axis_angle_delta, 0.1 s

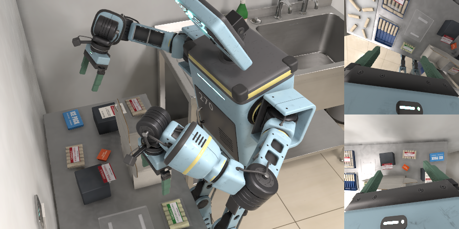R 466 -278 421, 43 0 -90, 0 -100 0, 110. L 465 233 404, 0 0 -100, 0 -100 0, 110. Base. Camera 809 921 1329, -37 -65 -67, -87 50 0

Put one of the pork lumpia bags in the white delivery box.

right position: 0.3 -0.1 -0.9; rotation: 0.34 0.08 -0.94 3.2
left position: 0.1 0.0 0.0
base: 0.0 0.0 0.0
